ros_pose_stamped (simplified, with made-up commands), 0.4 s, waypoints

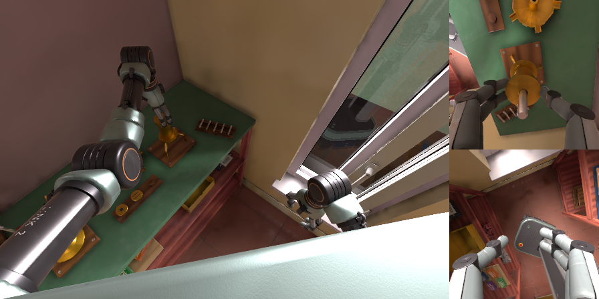R 261 -286 85, 1 -1 -100, -91 -41 0, 51, tips 0 -35 146, 12 33 146, -12 34 147. L 659 132 197, 0 0 -100, 88 47 0, 49, tips 0 33 145, 12 -33 146, -12 -33 146. Base. Camera 122 -13 770, 53 -9 -84, -17 -99 0
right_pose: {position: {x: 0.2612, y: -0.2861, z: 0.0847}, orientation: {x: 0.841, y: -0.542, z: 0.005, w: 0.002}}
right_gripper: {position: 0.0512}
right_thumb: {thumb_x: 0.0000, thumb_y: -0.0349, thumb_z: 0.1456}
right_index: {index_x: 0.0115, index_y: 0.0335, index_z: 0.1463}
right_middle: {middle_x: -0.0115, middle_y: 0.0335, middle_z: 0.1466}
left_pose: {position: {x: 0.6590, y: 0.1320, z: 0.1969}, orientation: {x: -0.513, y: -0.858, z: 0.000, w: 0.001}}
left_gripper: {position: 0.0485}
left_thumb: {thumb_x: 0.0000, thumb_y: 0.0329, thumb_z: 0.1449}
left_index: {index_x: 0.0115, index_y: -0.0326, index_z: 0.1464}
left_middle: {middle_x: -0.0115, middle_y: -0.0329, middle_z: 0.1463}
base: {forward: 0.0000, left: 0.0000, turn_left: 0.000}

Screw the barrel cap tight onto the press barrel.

right_gripper: {position: 0.0516}
right_thumb: {thumb_x: 0.0000, thumb_y: -0.0347, thumb_z: 0.1456}
right_index: {index_x: 0.0115, index_y: 0.0333, index_z: 0.1462}
right_middle: {middle_x: -0.0115, middle_y: 0.0337, middle_z: 0.1466}
left_pose: {position: {x: 0.6588, y: 0.1317, z: 0.1968}, orientation: {x: -0.643, y: -0.766, z: -0.001, w: -0.001}}
left_gripper: {position: 0.0572}
left_thumb: {thumb_x: 0.0000, thumb_y: 0.0380, thumb_z: 0.1449}
left_index: {index_x: 0.0115, index_y: -0.0376, index_z: 0.1465}
left_middle: {middle_x: -0.0115, middle_y: -0.0379, middle_z: 0.1465}
